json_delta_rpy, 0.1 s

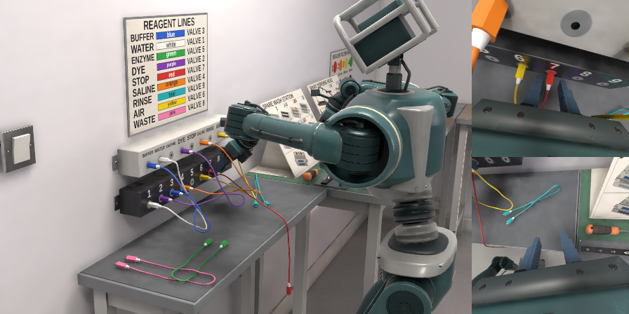R 364 -390 1035, 50 16 -85, 27 -96 -3, 36. L 571 -114 979, 66 1 -75, 1 -100 0, 30. Base. Camera -284 1499 1516, 43 -86 -26, -90 -45 1

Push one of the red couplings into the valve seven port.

{"right": {"position": {"x": -4.7, "y": 6.2, "z": -5.1}, "rotation": {"roll": 0.2, "pitch": 3.1, "yaw": -3.8}}, "left": {"position": {"x": -9.8, "y": 0.2, "z": 10.2}}}
